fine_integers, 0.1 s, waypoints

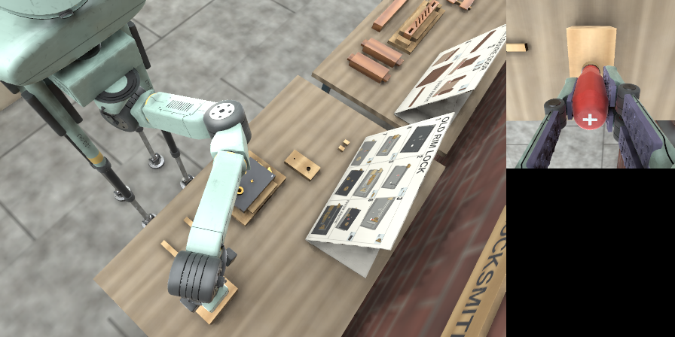R 745 -224 156, 0 -2 -100, 100 -1 1, 26. Base. Camera 847 -228 930, -26 36 -90, 78 63 3
74524,-22414,15600,22261,21952,-124,2575,0,0,0

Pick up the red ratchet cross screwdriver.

74455,-22387,20623,22346,21974,33,0,11,-71,-8
